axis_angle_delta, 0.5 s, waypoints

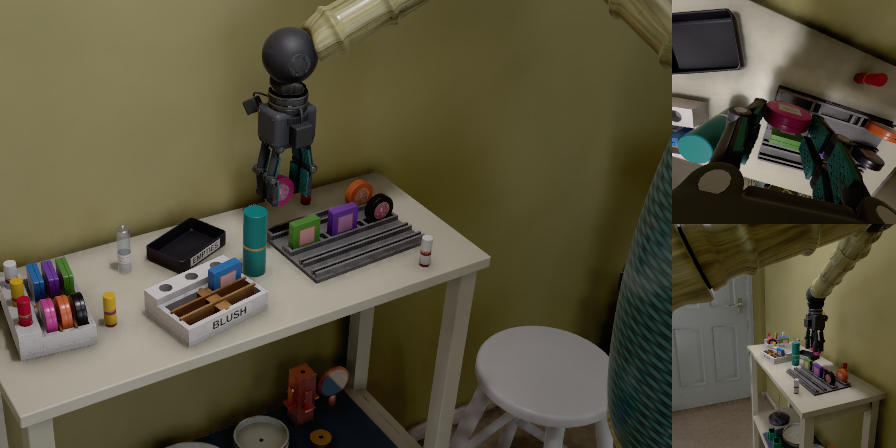R 790 -107 111, 0 1 -100, -37 -93 -1, 53. Base. Camera -4 1143 953, 41 -75 -52, -85 -52 6

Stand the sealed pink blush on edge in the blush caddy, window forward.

position: 1.7 10.0 5.0; rotation: -0.17 0.09 0.98 2.6; gripper: 5.0
base: 0.0 0.0 0.0
